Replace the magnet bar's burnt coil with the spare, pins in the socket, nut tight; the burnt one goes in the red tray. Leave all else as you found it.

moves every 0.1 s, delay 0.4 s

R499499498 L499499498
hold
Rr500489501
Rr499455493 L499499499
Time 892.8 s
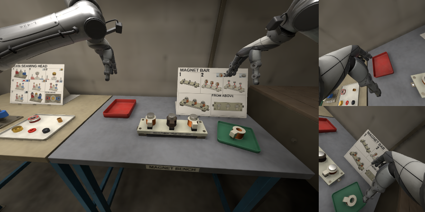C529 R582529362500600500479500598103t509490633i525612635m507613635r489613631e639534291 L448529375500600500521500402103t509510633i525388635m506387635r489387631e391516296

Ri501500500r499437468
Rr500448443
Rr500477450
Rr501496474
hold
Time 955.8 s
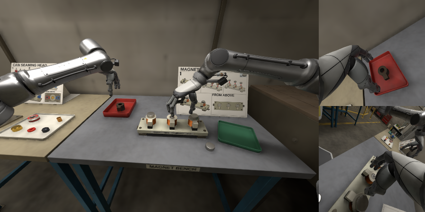C529 R530568352499600501401499484069t512508634i526594635m506594635r489543571e627524304 L436558402500600500506500400089t510502634i526396635m507396635r489456571e392532303

R521523480498492499500
R513518488499495499500
R505512494
R502507497
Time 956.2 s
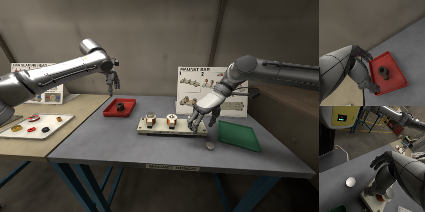C529 R549578338499600502407500464070t512508634i526594635m506594635r489543571e637526290 L436558402500600500506500400089t510502634i526396635m507396635r489456571e392532303

R500503498
hold
hold
R499499499500499500500
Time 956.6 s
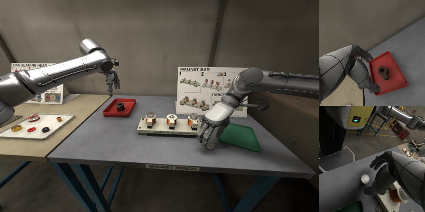C529 R554585334500600501409500458070t512508634i526594635m506594635r489543571e638527288 L436558402500600500506500400089t510502634i526396635m507396635r489456571e392532303

hold
hold
R499502499t500501500i500499500m500499500
R499506499t501505500i500496500m500496500
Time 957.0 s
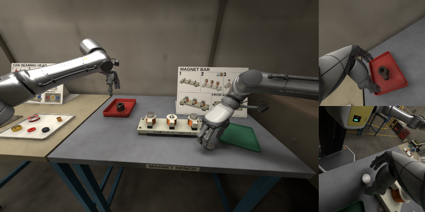C529 R554586333500600500409500458070t512508634i526594635m506594635r489543571e638527288 L436558402500600500506500400089t510502634i526396635m507396635r489456571e392532303

R498510499t501508500i500492500m500492500
R498512499t502510500i500490500m500494500
R499512499t501504500i500495500m500495500
R500510499t501503500i500496500m500495500
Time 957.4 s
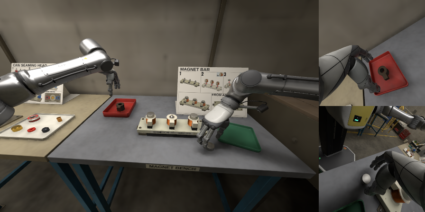C529 R554587334500600500409500458067t512509634i526593635m506592635r489543571e638528288 L436558402500600500506500400089t510502634i526396635m507396635r489456571e392532303

R500507498m500498500
R499504498t501511499i499493499m500495499r500500498
Rt500501500i500499500m500499500r499500500
Rt500499500i500501500r500500501
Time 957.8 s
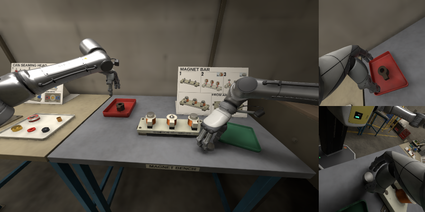C529 R554592334500600500409500458051t513517634i526584636m506584635r489543571e638529289 L436558402500600500506500400089t510502634i526396635m507396635r489456571e392532303

Rr500500501
hold
Rt500501500i500498500m500498500
Rt501505500i500495500m500495500
